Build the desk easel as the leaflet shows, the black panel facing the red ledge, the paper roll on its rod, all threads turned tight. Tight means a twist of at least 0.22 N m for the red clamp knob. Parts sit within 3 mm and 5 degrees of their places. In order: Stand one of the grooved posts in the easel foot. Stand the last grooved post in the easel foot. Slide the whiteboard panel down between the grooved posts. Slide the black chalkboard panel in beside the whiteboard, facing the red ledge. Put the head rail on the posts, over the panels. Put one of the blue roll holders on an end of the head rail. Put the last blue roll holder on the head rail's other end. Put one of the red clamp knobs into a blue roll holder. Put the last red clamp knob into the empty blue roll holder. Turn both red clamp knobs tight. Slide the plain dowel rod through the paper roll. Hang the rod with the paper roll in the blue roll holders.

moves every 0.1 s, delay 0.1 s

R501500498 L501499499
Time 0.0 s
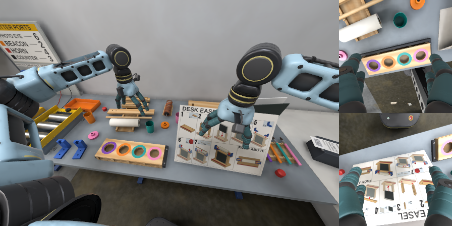C541 R544575307500600500407500537112t519434631i519566631m481566631r481434631e601531257 L457583353500600500593500463112t519566631i519434631m481434631r481566631e401540303 E522541

R501498498 L501497499
R501492498e500493501 L500491498e501492501
R500483499e499484501 L500483498e501483501
R500474499e499476501 L500474498e501475501
R500467498e499471501 L501467498e502471501
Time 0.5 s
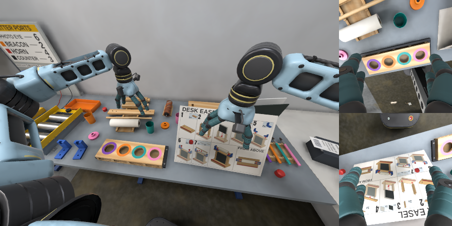C542 R544574307500600500407500537112t519434631i519566631m481566631r481434631e601531257 L457583353500600500593500463112t519566631i519434631m481434631r481566631e401540303 E522541

R501465498e499469500 L501464499e502469501
R501467499e499470500 L501467499e502470501
R501470499e499472500 L501470499e501472501
R500473499e500474501 L500473499e501473501
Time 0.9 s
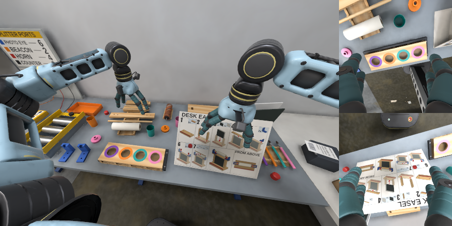C541 R544573307500600500407500537112t519434631i519566631m481566631r481434631e601530257 L457581353500600500593500463112t519566631i519434631m481434631r481566631e401540303 E522541

R500472499e500473501 L500472498e501472501
R500472498e500472501 L500471498e501471501
R501472498e500472500 L501472498e501471501
R501477498e501474500 L501476498e501473501
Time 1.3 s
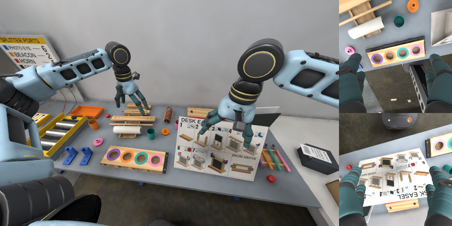C541 R544573307500600500407500537112t519434631i519566631m481566631r481434631e601529257 L457581353500600500593500463112t519566631i519434631m481434631r481566631e401539303 E522541

R501485498e501481501 L501484499e500480501
hold
hold
hold
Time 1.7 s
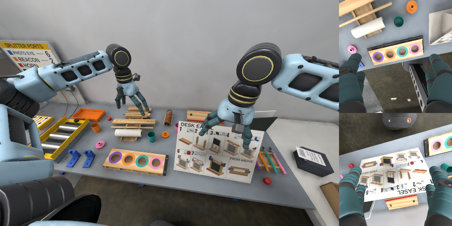C541 R544575307500600500407500537112t519434631i519566631m481566631r481434631e601531257 L457583353500600500593500463112t519566631i519434631m481434631r481566631e401541303 E522541

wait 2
R501499499
R502501502502502500500
R504506509505506500500
R508512518510511500500
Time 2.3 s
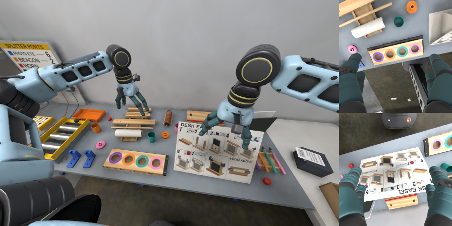C541 R544575307500600501408500538112t519434631i519566631m481566631r481434631e601531257 L457583353500600500593500463112t519566631i519434631m481434631r481566631e401541303 E522541

R512518529516517501500
R517523539522522502500e509508494
R522527548527525503500e511509492
R526529555532527506500e514512490
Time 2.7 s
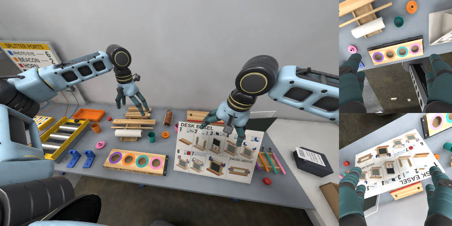C541 R548581317501598518416491554112t519434631i519566631m481566631r481434631e603533256 L457583353500600500593500463112t519566631i519434631m481434631r481566631e401541303 E522541

R527527558537525509500e515513489
R525522559541521513500e517515487
R518514556543512517500e518516485
R507501551544501520500e518517484
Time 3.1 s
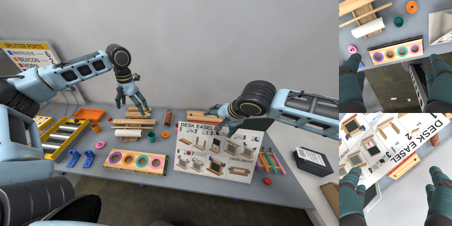C541 R556589337502584554436460565112t519434631i519566631m481566631r481434631e607537253 L457583353500600500593500463112t519566631i519434631m481434631r481566631e401541303 E522541

R493484543545487519500e516515484
R479465533546472515500e514514485
R467449520546459506500e512511486 L500499498
R459441503546448493500e509511490
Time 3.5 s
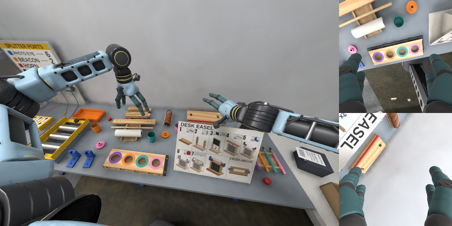C541 R555585352483553583441427535112t519434631i519566631m481566631r481434631e612541248 L457583353500600500593500463112t519566631i519434631m481434631r481566631e401541303 E522541

R459445486544442480500e508510491
R467462470541440467500
R482487460535441456500e505508494
R503514456528445449500e504509496
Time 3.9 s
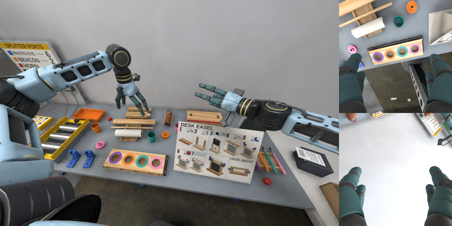C541 R540566350434519573432443453112t519434631i519566631m481566631r481434631e615543245 L457583353500600500593500463112t519566631i519434631m481434631r481566631e401541303 E522541

R526537457519450444500e503507497
R552552461510458441500e503505496
R574558465502466440500e502504498
R592555468495474441500e502502497
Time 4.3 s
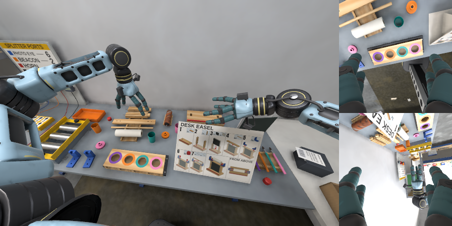C541 R547577336424551539452495413112t519434631i519566631m481566631r481434631e616545243 L457583353500600500593500463112t519566631i519434631m481434631r481566631e401541303 E522541

R602546470489482443500e501502499
R605534471486488448500e500500501
R600522472484494454500e500501500
R590511473484498460500e499500502
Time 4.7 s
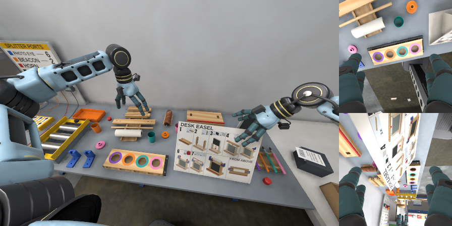C541 R579593326460590519473508404112t519434631i519566631m481566631r481434631e617546241 L457583353500600500593500463112t519566631i519434631m481434631r481566631e400541303 E522541

R576504474485501467500e499500503
R560499478487502474500e499501502
R543497482490502482500e499501502
R526497488494501489500
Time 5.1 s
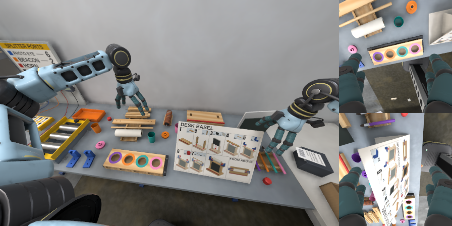C541 R603595318493600504474502403112t519434631i519566631m481566631r481434631e618547240 L457583353500600500593500463112t519566631i519434631m481434631r481566631e400541303 E522541

R513497493497501494500
R505498497
hold
hold
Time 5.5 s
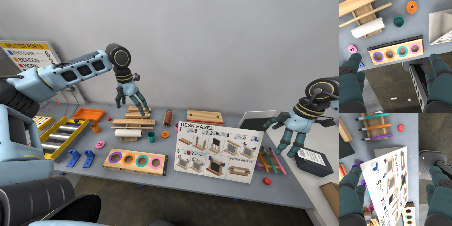C541 R608594316499600500473500404112t519434631i519566631m481566631r481434631e618546240 L457583353500600500593500463112t519566631i519434631m481434631r481566631e400541303 E522541

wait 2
R500499498
R500499497
hold
R500499498
hold
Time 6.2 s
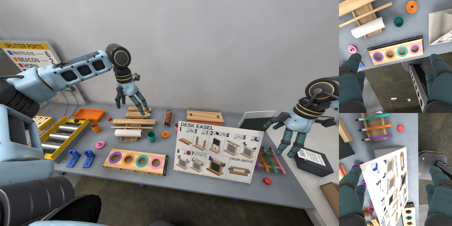C541 R608594316500600500473500404112t519434631i519566631m481566631r481434631e618546240 L457583353500600500593500463112t519566631i519434631m481434631r481566631e400541303 E522541

hold
L500500499
L502501501501502500500
L506505504503505500500
L511509509506509499500
L517514514508514499500
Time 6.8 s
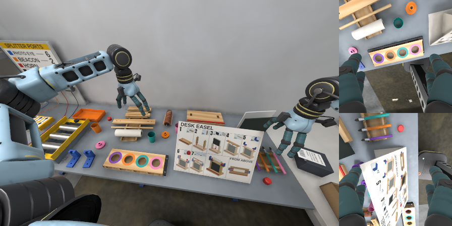C541 R608594316500600500473500404112t519434631i519566631m481566631r481434631e618546240 L458584354500600501592500460112t519566631i519434631m481434631r481566631e401541303 E522541

L524518519511519498500e509507510
L531523522514524498500e512511513
L539527525517530497500e514516515
L548531526520536497500e516519516
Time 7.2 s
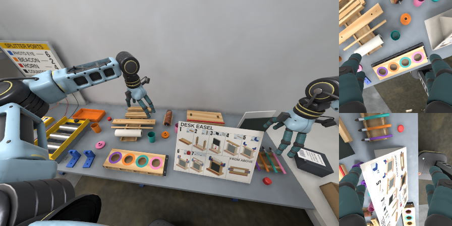C541 R608594316500600500473500404112t519434631i519566631m481566631r481434631e618546240 L466590360503599513581505442112t519566631i519434631m481434631r481566631e404542306 E522541

L557534525523542496500e518525517
L567536521525547495500e518530516
Re499501503 L575537516528551494500e519537515
L583536508532555493500e519542512
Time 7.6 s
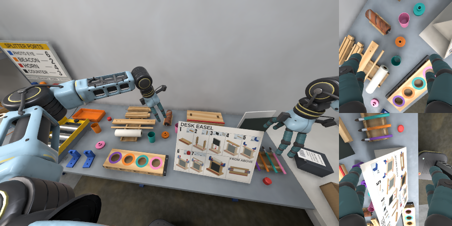C541 R608594316500600500473500404112t519434631i519566631m481566631r481434631e618546240 L485601369517594531548520415112t519566631i519434631m481434631r481566631e409549311 E522541

L588533499537559492500e518549508
L589530489542561491500e517554503
L586524479549563491500e515561496
L578515473560563492500e511564488
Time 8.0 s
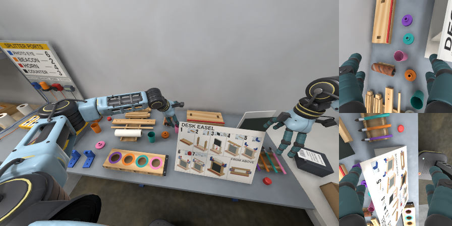C542 R608594316500600500473500404112t519434631i519566631m481566631r481434631e617546240 L509610370544579543500548412112t518566631i519434631m481434631r481566631e415563315 E522541

L561500473574561495500e503559481
L536479478589556499500e492545477
L508457484604550505500e480525477
L484441485616545510500e471504480
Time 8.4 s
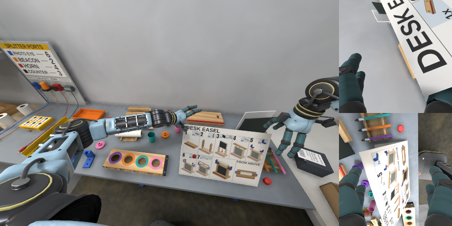C541 R608594316500600500473500404112t519434631i519566631m481566631r481434631e617547240 L532612364579542545463591481112t519566631i519434631m481434631r481566631e417581310 E522541

L468436477625542515500e466488483
L461443461631542518500
L461461442634545519500
L465486426630549519500
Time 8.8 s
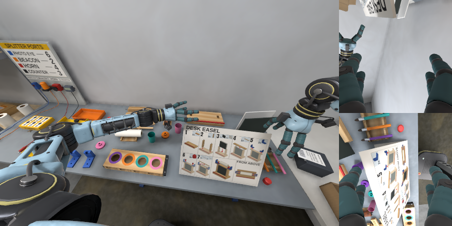C541 R608594316500600500473500404112t519434631i519566631m481566631r481434631e618547240 L524589355598500521479509597112t519566631i519434631m481434631r481566631e407580304 E522541

L471513420620552517500e485489491
L476533424606553515500e495500495
L479545437593552514500e502509498
L479549453583550513500e506515499
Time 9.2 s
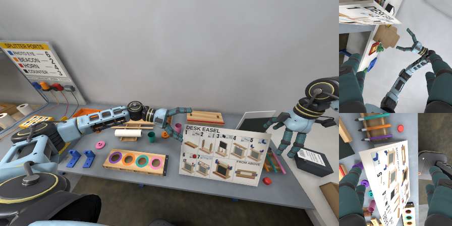C541 R608594316500600500473500404112t519434631i519566631m481566631r481434631e618547240 L516593330594522475529409530112t519566631i519434631m481434631r481566631e400575301 E522541

L479548470574546513500e509518500
L477545486566542513500e509519499
L477539498559537514500e509518499
L476532509553532514500e508517498
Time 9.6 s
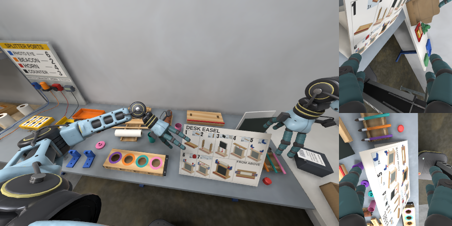C541 R608594316500600500473500404112t519434631i519566631m481566631r481434631e618547240 L509607320576556466535421449112t519566631i519434631m481434631r481566631e402580300 E522541

L477525516547527515500e507515498
L478519520541523514500e507514498
L479513521534518514500e506512498
L481508520528514512500e505511498
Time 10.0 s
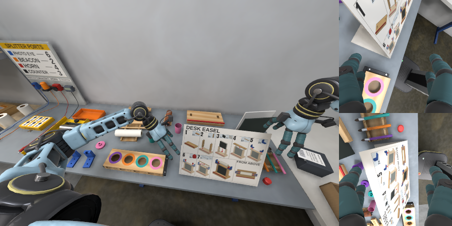C541 R608594316500600500473500404112t519434631i519566631m481566631r481434631e618547240 L501618325554582484517471406112t519566631i519434631m481434631r481566631e404584299 E522541

L484505517523511511500e504509498
L487503513517508509500e504507499
L491501509511505506500e503505499
L495500505506503503500
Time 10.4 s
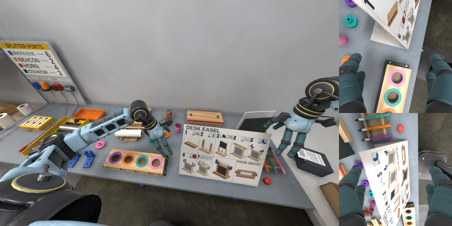C541 R608594316500600500473500404112t519434631i519566631m481566631r481434631e618547240 L496620331544590500507496400112t519566631i519434631m481434631r481566631e405587298 E522541

hold
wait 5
L499499498
hold
hold
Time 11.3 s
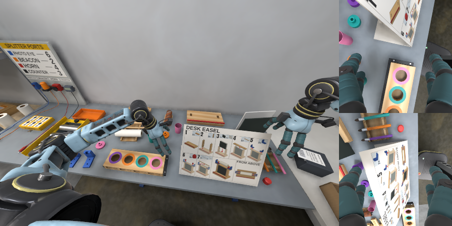C541 R608594316500600500473500404112t519434631i519566631m481566631r481434631e618547240 L495620332542591502505500400112t519566631i519434631m481434631r481566631e405588298 E522541

hold
Rt500502500i500498500m500498500r500502500 L499511499t500498500i500502500m500502500r500498500
Rt500512500i500488500m500488500r500512500 L499523499501500501500t500488500i500512500m500512500r500488500
Rt500512500 L499538499t500488500i500512500m500512500r500488500
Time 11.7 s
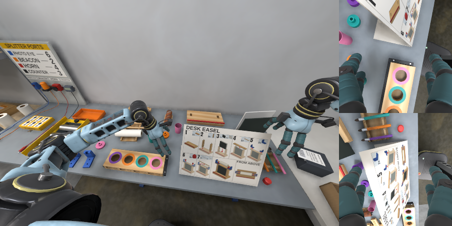C541 R608594316500600500473500404112t519436631i519565631m481565631r481435631e618547240 L495622332542591502505500400112t519564631i519435631m481435631r481565631e405588298 E522541

Rt500511500i500489500m500489500r500511500 L499547499t500489500i500511500m500511500r500489500
Rt500511500i500489500m500489500r500510500 L499546498t500489500i500511500m500511500r500489500
Rt500511500i500489500m500489500r500511500 L499538498t500489500i500511500m500511500r500489500
Rt500511500i500489500m500489500r500511500 L499524499t500489500i500511500m500511500r500489500
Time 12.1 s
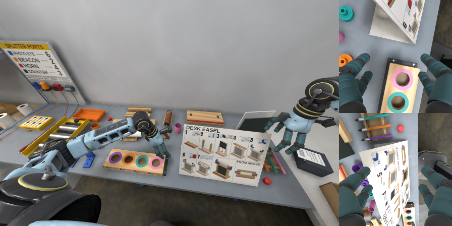C541 R608594316500600500473500404082t519452632i519550632m481550632r481450632e618547240 L495635332541591502505500400082t519548632i519450632m481450632r481550632e404591295 E522541

Rt500510500i500489500m500489500r500510500 Lt500490500i500511500m500511500r500489500
Rt500504500i500491500m500491500r500509500 L500504499t500496500i500509500m500509500r500491500
Rt500504500i500496500m500496500r500504500 Lt500496500i500504500m500504500r500496500
Ri500497500m500497500r500504500 Lt500499500
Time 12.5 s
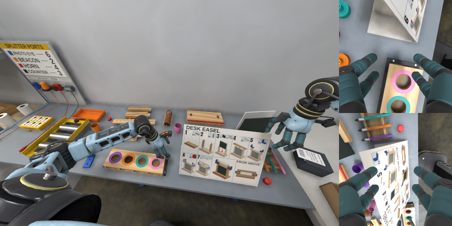C541 R608594316500600500473500404060t519462631i519538632m481538632r481461632e618547240 L495640332541591503505500400060t519538631i519462632m481462632r481538632e405592294 E522541

Rt500507499i500490499m500490499r500509499 Lt500492499i500510499m500510499r500490499
Rt500501499i500499499m500499499r500501499 Lt500499499i500502499m500502499r500498499
Rt500499500r500500499 Lt500491499i500514498m500514498r500486498 B500503500
Ri500503500m500503500r500498500 Lt500503500i500497500m500497500r500503500 B501508500
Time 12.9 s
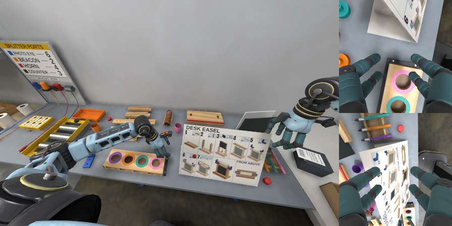C541 R608594316500600500473500404052t519466631i519534631m481534631r481466631e618547240 L495640332541591503505501400051t519534631i519467631m481467631r481533631e405592294 E522541

B502515499
B503521498
B504527498
B505532499
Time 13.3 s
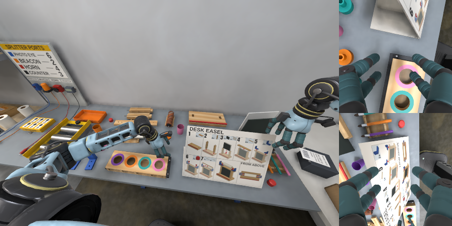C541 R608594316500600500473500404056t519464631i519536631m481536631r481464631e618547240 L494640332541591503505501400055t519536631i519465631m481465631r481535631e405592293 E521541

B505537498
B506542497
B507547497
L498500500 B507551497
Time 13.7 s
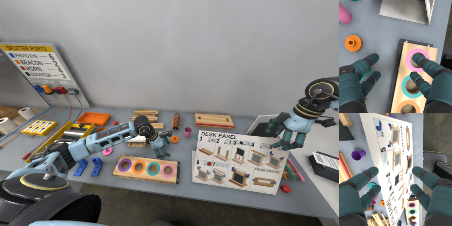C541 R608594316500600500473500404056t519464631i519536631m481536631r481464631e619547240 L494640332541591503505501400056t519536631i519464631m481464631r481536631e406592293 E521541

B508555497
B509559497
B509562497
B509564496
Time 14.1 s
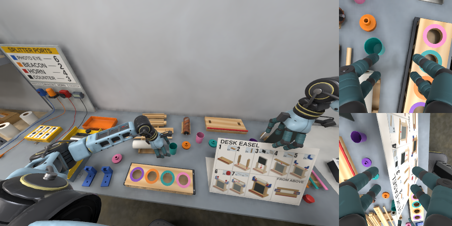C541 R608594316500600500473500404056t519464631i519536631m481536631r481464631e620547239 L494640332541591503505501400056t519536631i519464631m481464631r481536631e407592292 E522541

B509566496
B509568496
B510570496
B510570496
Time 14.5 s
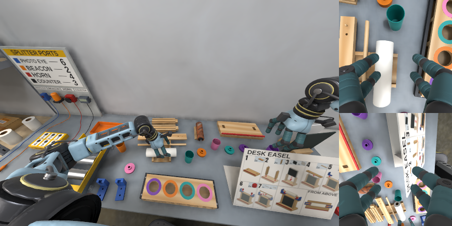C541 R608594316500600500473500404056t519464631i519536631m481536631r481464631e621547239 L495640332541591503505501400056t519536631i519464631m481464631r481536631e408592292 E522541

B510570496
B510569496
B510568496
B510567496
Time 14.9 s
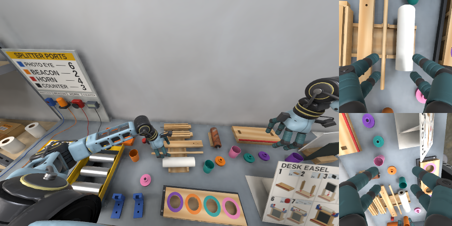C541 R608594316500600500473500404056t519464631i519536631m481536631r481464631e621547238 L495640332541591503505500400056t519536631i519464631m481464631r481536631e408592292 E522541

B509565496
B509562496
B509559497
B508555497
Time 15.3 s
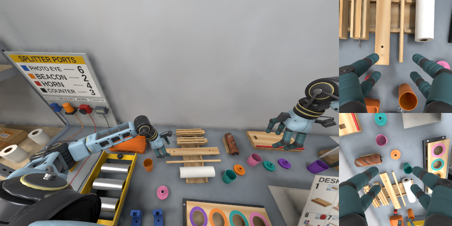C541 R608594316500600500473500404056t519464631i519536631m481536631r481464631e621547239 L495640332541591503505500400056t519536631i519464631m481464631r481536631e408592292 E522541

B507551497
B506547497
B506543498
B505538498
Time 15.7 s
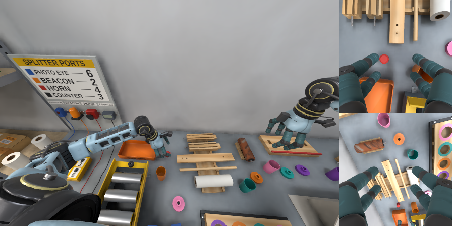C542 R608594316500600500473500404056t519464631i519536631m481536631r481464631e620547239 L495640332541591503505500400056t519536631i519464631m481464631r481536631e407592292 E522541

B505532498
B504527498
B503521499
B502515499
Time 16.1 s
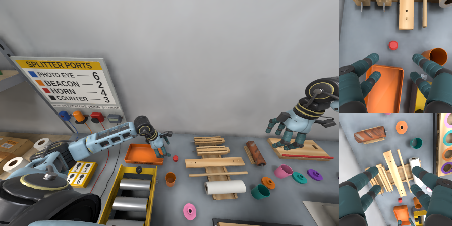C542 R608594316500600500473500404056t519464631i519536631m481536631r481464631e619547239 L495640332541591503505500400056t519536631i519464631m481464631r481536631e406592293 E522541

B501509499
hold
hold
hold
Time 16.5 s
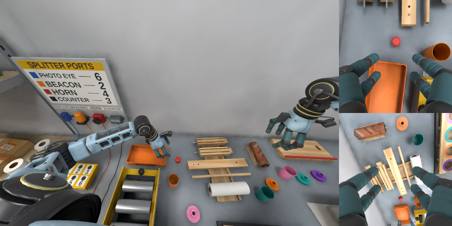C542 R608594316500600500473500404056t519464631i519536631m481536631r481464631e618547240 L495640332541591503505500400056t519536631i519464631m481464631r481536631e405592294 E522541

hold
hold
L501500500
L513501502
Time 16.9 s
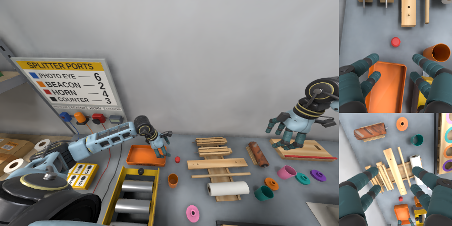C541 R608594316500600500473500404056t519464631i519536631m481536631r481464631e617547240 L495640332541591503505501400056t519536631i519464631m481464631r481536631e404592294 E522541

L529503504
L547505507
L561507510
L569508511
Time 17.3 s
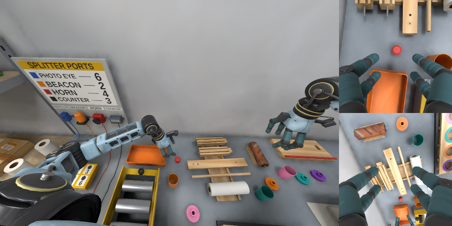C541 R608594316500600500473500404056t519464631i519536631m481536631r481464631e618547240 L504641334541591502505500400056t519536631i519464631m481464631r481536631e412596297 E522541

L573508511
L574508511501501499500
L575508511
L575508512e576498509
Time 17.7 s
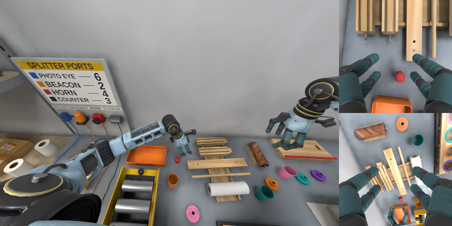C541 R608594316500600500473500404056t519464631i519536631m481536631r481464631e617547240 L527645338541591501505500400056t519536631i519464631m481464631r481536631e433601303 E522541

L573508511e576493505
L562506509e567489501
L549505507e553487499
L530502504
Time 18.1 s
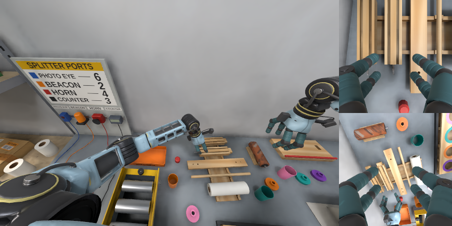C541 R608594316500600500473500404056t519464631i519536631m481536631r481464631e617547240 L549647342541591501504500400056t519536631i519464631m481464631r481536631e456600305 E522541

hold
L504500500
hold
hold
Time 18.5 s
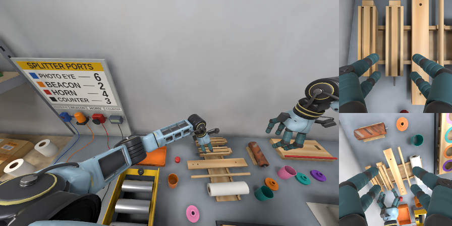C541 R608595316500600500473500404056t519464631i519536631m481536631r481464631e617547240 L555648342542591502504500400056t519536631i519464631m481464631r481536631e464598305 E522541

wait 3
L498499500
L498499501
hold
hold
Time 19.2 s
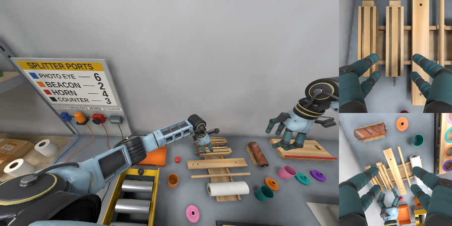C541 R608595316500600500473500404056t519464631i519536631m481536631r481464631e617547240 L555648343542591502504501400056t519536631i519464631m481464631r481536631e464598305 E522541

hold
hold
L499508499
L499518499
L500529498
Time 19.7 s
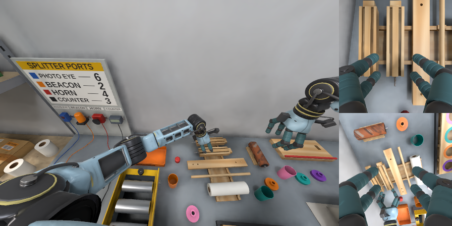C541 R608595316500600500473500404056t519464631i519536631m481536631r481464631e617547240 L555648343542591502504501400056t519536631i519464631m481464631r481536631e464598305 E522541

L500535499
L499536498
L499533498
L498525499
